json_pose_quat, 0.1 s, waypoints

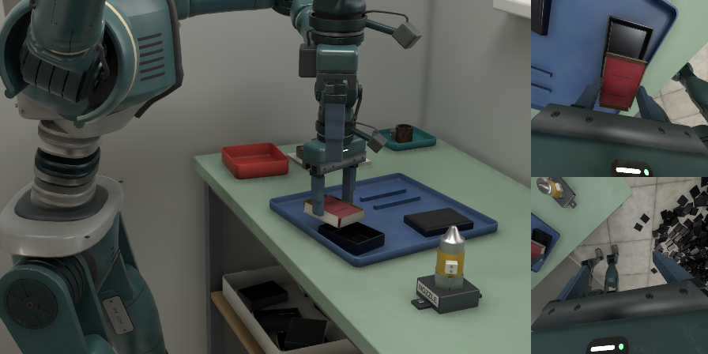R 401 -283 1172, 0 0 -100, 0 -100 0, 110. L 411 124 914, 0 1 -100, -72 -69 -1, 61. Base. Camera 383 -1337 1514, -6 93 -35, 100 7 1
{"right": {"position": [0.401, -0.283, 1.172], "rotation": [0.000, 1.000, 0.000, 0.000], "gripper": 0.110}, "left": {"position": [0.411, 0.124, 0.914], "rotation": [0.005, -0.919, 0.394, 0.000], "gripper": 0.061}, "base": [0.000, 0.000, 0.000]}

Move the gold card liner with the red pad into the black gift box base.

{"left": {"position": [0.430, 0.106, 0.915], "rotation": [0.023, -0.920, 0.389, -0.046], "gripper": 0.058}}
